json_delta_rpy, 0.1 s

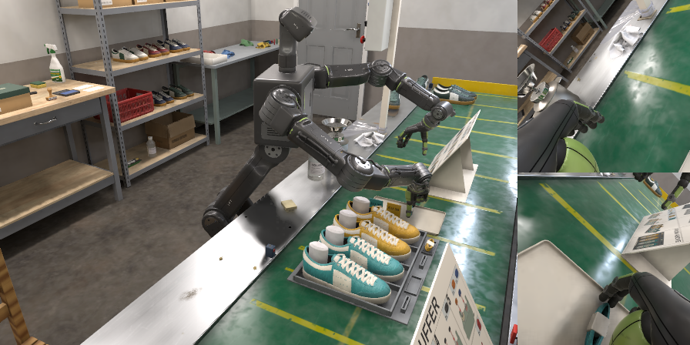R 508 -12 22, 0 2 -100, 13 99 2, 66, tips 15 7 125, 24 88 125, 6 87 125, -10 40 61, -21 40 56. L 517 307 142, -3 -2 -100, 76 -65 0, 94, tips 15 7 124, 21 -101 126, 4 -101 125, -13 -102 121, -28 -99 105. Base. Camera 356 -1493 837, -26 87 -43, 96 28 -1

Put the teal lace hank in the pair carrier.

{"right": {"grip": 0.53, "thumb": {"thumb_x": -0.7, "thumb_y": -4.6, "thumb_z": 1.5}, "index": {"index_x": 0.1, "index_y": 2.5, "index_z": 0.0}, "middle": {"middle_x": -0.1, "middle_y": 2.5, "middle_z": 0.5}, "little": {"little_x": -0.3, "little_y": 0.1, "little_z": -1.4}}}
